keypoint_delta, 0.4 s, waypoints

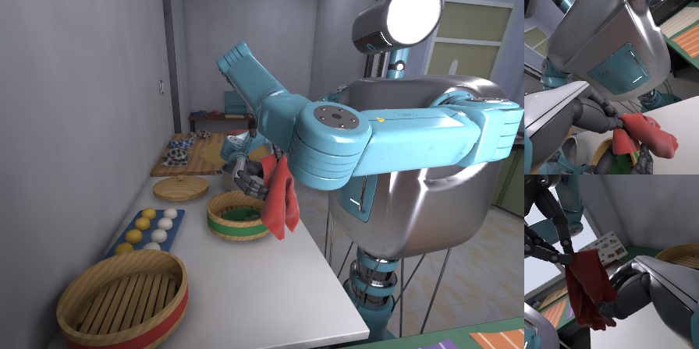R 24 270 609, 82 34 -45, -48 0 -88, 32, tips 15 22 124, 21 68 126, 4 69 125. L 53 171 600, 3 100 2, -84 3 -54, 0, tips 16 -39 125, 21 -50 126, 5 -46 125. Base. Camera 1274, 1 36 93, 100 -3 0

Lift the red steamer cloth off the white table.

R500500500493500487507500513t500507500i500489500m500492500 Lt502469486i497520490m500509495 B500500500
